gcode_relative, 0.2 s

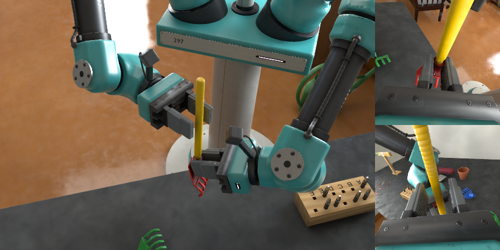R 677 53 1015, 42 91 1, 91 -42 0, 39. L 679 65 901, 0 -95 -30, -100 0 1, 17. Camera 1173 196 1544, -66 -21 -72, -31 95 1

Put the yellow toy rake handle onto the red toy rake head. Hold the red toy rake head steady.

T1 G91 G1 X0.0 Y0.0 Z0.0 A0.0 B0.0 C0.0 S44.7
T2 G91 G1 X0.0 Y0.0 Z0.0 A0.0 B0.0 C0.0 S0.0
